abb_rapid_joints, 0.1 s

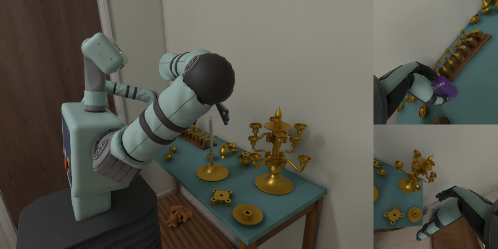R joints -35 139 87 129 145 -125 155, 359 -195 335, 0 -1 -100, 82 -57 1, 81, tips 13 -10 103, 18 89 104, 3 90 105. L joints 76 100 -81 105 85 -42 46, 529 442 126, 4 5 -100, -100 2 -4, 42, tips 14 -11 104, 18 -66 105, 3 -66 105. Torso joints 205. Base. Camera -59 -768 580, 47 82 -33, 85 -52 -6
T_ROB_R: MoveAbsJ [-34.8,138.7,87.4,129.4,144.8,-124.7,155.2], vmax, fine, tool0;
T_ROB_R: g_MoveTo 80.6;
T_ROB_R: Set_thumb [12.6,-10.3,103.3];
T_ROB_R: Set_index [17.8,89.0,104.3];
T_ROB_R: Set_middle [3.4,89.6,105.3];
T_ROB_L: MoveAbsJ [76.1,99.9,-80.7,105.4,85.1,-42.3,46.3], vmax, fine, tool0;
T_ROB_L: g_MoveTo 42.1;
T_ROB_L: Set_thumb [14.0,-10.9,104.5];
T_ROB_L: Set_index [17.9,-65.8,105.0];
T_ROB_L: Set_middle [3.3,-65.5,104.9];
Set_torso [205.0];
Set_base [0.0,0.0,0.0];

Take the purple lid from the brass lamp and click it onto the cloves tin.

T_ROB_R: MoveAbsJ [-34.9,138.8,87.4,129.4,144.7,-124.7,155.2], vmax, fine, tool0;
T_ROB_L: MoveAbsJ [74.9,103.1,-80.5,101.6,88.1,-42.6,45.8], vmax, fine, tool0;
T_ROB_L: g_MoveTo 27.4;
T_ROB_L: Set_thumb [15.4,-34.4,99.8];
T_ROB_L: Set_index [17.1,-51.6,102.4];
T_ROB_L: Set_middle [3.8,-58.3,103.3];
